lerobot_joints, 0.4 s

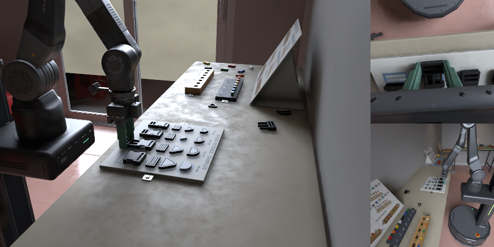R joints -5 27 121 0 31 6, 364 -39 23, 0 0 -100, 1 100 0, 39. Torso joints 395. Base. Camera 737 -823 457, -23 88 -41, 97 25 0
{"j1.pos": -4.9, "j2.pos": 27.5, "j3.pos": 121.3, "j4.pos": 0.1, "j5.pos": 31.0, "j6.pos": 5.6, "grip.pos": 35, "t1.pos": 395.4, "forward.pos": 0.0, "left.pos": 0.0, "turn_left.pos": 0.0}

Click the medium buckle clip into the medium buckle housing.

{"j1.pos": -4.6, "j2.pos": 29.2, "j3.pos": 118.0, "j4.pos": 0.1, "j5.pos": 32.6, "j6.pos": 5.3, "grip.pos": 25, "t1.pos": 395.4, "forward.pos": 0.0, "left.pos": 0.0, "turn_left.pos": 0.0}
